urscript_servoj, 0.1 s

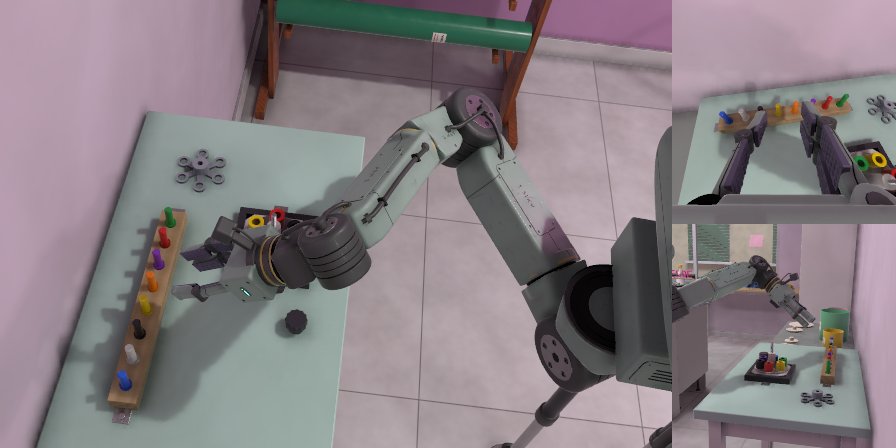R joints 55 105 -65 120 66 -88 -108, 783 35 153, 78 -8 -63, -10 -99 0, 43. Torso joints 545. Base. Camera 558 535 1054, 4 -57 -82, -98 -17 7
servoj([0.9594, 1.8336, -1.1382, 2.0887, 1.1596, -1.5389, -1.8895])
rq_move(164)
set_torso([0.545])
set_base([0.000, 0.000, 0.0000])

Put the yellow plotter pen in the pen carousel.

servoj([0.9248, 1.7880, -1.2299, 2.0625, 1.0728, -1.4857, -1.8848])
rq_move(204)
set_base([0.000, 0.000, -0.0002])
